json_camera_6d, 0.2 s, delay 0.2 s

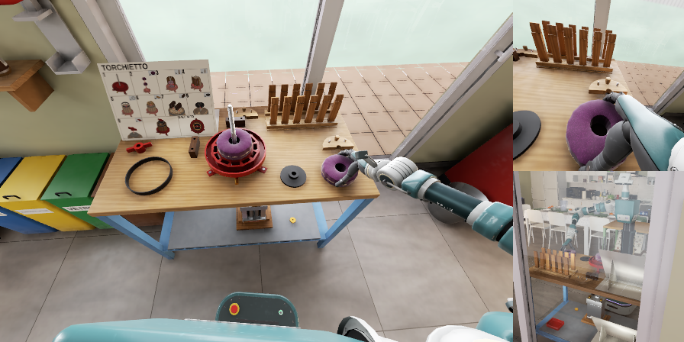R 310 -2 740, -45 41 80, 28 -78 56, 96, tips 15 -18 119, 21 122 114, 4 123 114, -13 119 114, -28 115 95. Base. Camera 632, 0 -58 -81
{"arm": {"position": [0.310, -0.002, 0.740], "rotation": [-0.848, -0.475, -0.233, 0.285, -0.781, 0.556], "gripper": 0.096, "thumb": [0.015, -0.018, 0.119], "index": [0.021, 0.122, 0.114], "middle": [0.004, 0.123, 0.114], "ring": [-0.013, 0.119, 0.114], "little": [-0.028, 0.115, 0.095]}, "base": [0.000, 0.000, 0.000]}

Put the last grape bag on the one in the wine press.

{"arm": {"position": [0.309, -0.004, 0.738], "rotation": [-0.847, -0.477, -0.234, 0.285, -0.780, 0.557], "gripper": 0.096, "thumb": [0.016, 0.014, 0.125], "index": [0.020, 0.104, 0.121], "middle": [0.004, 0.112, 0.117], "ring": [-0.012, 0.112, 0.117], "little": [-0.028, 0.114, 0.096]}, "base": [0.000, 0.000, 0.000]}
